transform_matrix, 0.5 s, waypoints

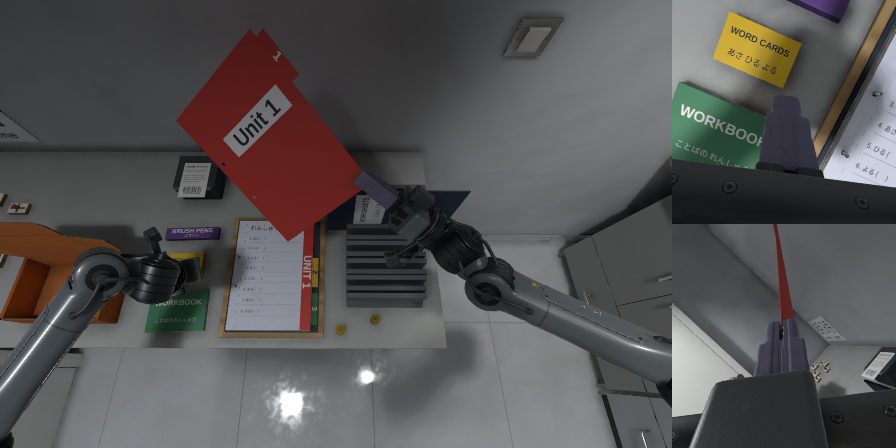R 510 -48 385, 48 80 34, 77 -21 -60, 1. L 431 353 105, 35 16 -92, 26 -96 -7, 0. Base. Head 0 66. Camera 220 0 844, 41 0 -91, 0 -100 0
right matrix: 0.413 0.771 0.484 0.510 -0.556 -0.207 0.805 -0.048 0.721 -0.602 0.343 0.385; gripper: 0.001
left matrix: 0.899 0.263 0.351 0.431 0.217 -0.962 0.165 0.353 0.381 -0.072 -0.922 0.105; gripper: 0.000
base: 0.000 0.000 0.000
head: 0.001 1.148

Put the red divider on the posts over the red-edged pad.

right matrix: 0.474 0.438 0.764 0.416 -0.787 -0.179 0.590 0.018 0.395 -0.881 0.260 0.234; gripper: 0.000
left matrix: 0.898 0.263 0.352 0.431 0.217 -0.962 0.164 0.353 0.382 -0.071 -0.921 0.106
